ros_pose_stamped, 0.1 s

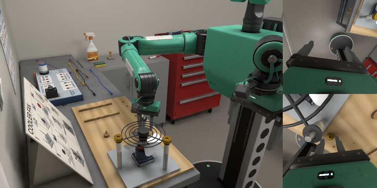R 529 -42 59, 0 0 -100, 74 -67 0, 38. L 436 356 264, 0 0 -100, 0 -100 0, 110. Base. Camera 903 650 605, -41 -80 -44, -89 45 1
right_pose: {position: {x: 0.5291, y: -0.0419, z: 0.0591}, orientation: {x: -0.914, y: -0.405, z: 0.001, w: 0.001}}
right_gripper: {position: 0.0380}
left_pose: {position: {x: 0.4359, y: 0.3562, z: 0.2637}, orientation: {x: 1.000, y: 0.000, z: -0.001, w: 0.001}}
left_gripper: {position: 0.1100}
base: {forward: 0.0000, left: 0.0000, turn_left: 0.000}

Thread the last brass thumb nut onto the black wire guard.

right_pose: {position: {x: 0.5289, y: -0.0419, z: 0.0513}, orientation: {x: -0.912, y: -0.409, z: -0.002, w: -0.002}}
left_pose: {position: {x: 0.4361, y: 0.3560, z: 0.2637}, orientation: {x: 1.000, y: 0.000, z: -0.002, w: 0.001}}
